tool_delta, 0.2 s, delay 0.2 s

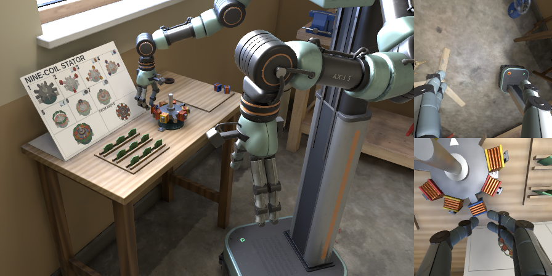R -198 763 1401, 0 100 0, -55 0 -83, 14, tips 0 -16 145, 12 15 146, -12 15 146. L 91 460 555, 0 100 0, -29 0 96, 126, tips 0 75 145, 12 -74 147, -12 -74 147. Base. Camera 835, 2 54 84, 100 -4 0

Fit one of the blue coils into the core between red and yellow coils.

R513495501501500500486t500507498i500494499m500494499 L500500500500500500500 B500500500
